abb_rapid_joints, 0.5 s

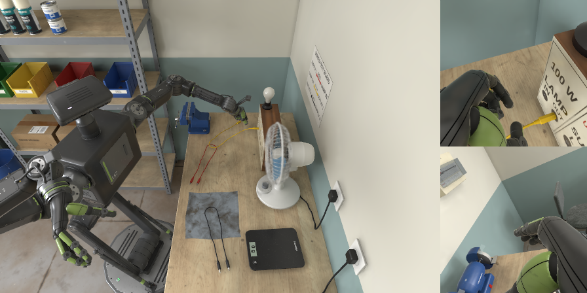R joints 30 117 26 137 80 -93 147, 344 -357 1375, 89 10 -45, 13 -99 5, 96, tips 15 -12 123, 21 106 124, 4 106 125, -13 107 122, -28 104 102. L joints 50 83 -61 88 47 -71 135, 458 633 951, 51 1 -86, 30 -94 17, 11, tips 18 -29 106, 17 -66 107, 6 -44 70, -10 -41 61, -22 -40 55. Torso joints 458. Base. Camera 720 -561 1977, -24 66 -71, 95 32 -2
T_ROB_R: MoveAbsJ [29.6,117.1,26.2,137.2,80.1,-92.6,146.8], vmax, fine, tool0;
T_ROB_R: g_MoveTo 96.0;
T_ROB_R: Set_thumb [14.9,-12.1,123.1];
T_ROB_R: Set_index [21.1,105.7,124.2];
T_ROB_R: Set_middle [3.9,106.3,125.3];
T_ROB_R: Set_ring [-12.6,106.7,121.6];
T_ROB_R: Set_little [-28.2,104.4,102.2];
T_ROB_L: MoveAbsJ [50.5,82.6,-61.3,88.1,47.5,-71.2,134.9], vmax, fine, tool0;
T_ROB_L: g_MoveTo 11.2;
T_ROB_L: Set_thumb [17.7,-28.8,106.5];
T_ROB_L: Set_index [17.4,-65.8,107.5];
T_ROB_L: Set_middle [6.3,-44.2,70.4];
T_ROB_L: Set_ring [-10.0,-41.3,61.1];
T_ROB_L: Set_little [-21.9,-39.9,55.4];
Set_torso [458.1];
Set_base [0.0,0.0,0.0];

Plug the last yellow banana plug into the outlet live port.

T_ROB_R: Set_thumb [14.9,-12.0,123.1];
T_ROB_L: MoveAbsJ [46.3,83.5,-63.1,86.8,44.4,-81.1,151.8], vmax, fine, tool0;
T_ROB_L: g_MoveTo 10.9;
T_ROB_L: Set_thumb [17.5,-28.8,106.7];
T_ROB_L: Set_index [17.0,-65.7,107.3];
T_ROB_L: Set_middle [6.3,-43.2,73.6];
T_ROB_L: Set_ring [-10.0,-40.3,66.1];
T_ROB_L: Set_little [-20.9,-38.8,58.4];
Set_base [0.2,0.0,0.0];
